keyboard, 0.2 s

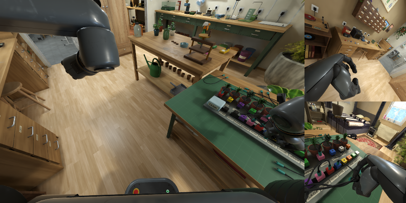R 495 415 176, 6 96 28, 87 8 -48, 0, tips 15 43 108, 24 50 109, 6 45 63, -14 43 56. L -254 183 371, -21 40 89, 90 -27 33, 5, tips 17 -31 108, 25 -61 109, 6 -44 75, -13 -40 66. Base. Head -1 47. Camera 527, 0 74 68, 100 0 0

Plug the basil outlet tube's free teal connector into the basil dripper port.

R> d3 f1 s4 k1 q1 L> x1
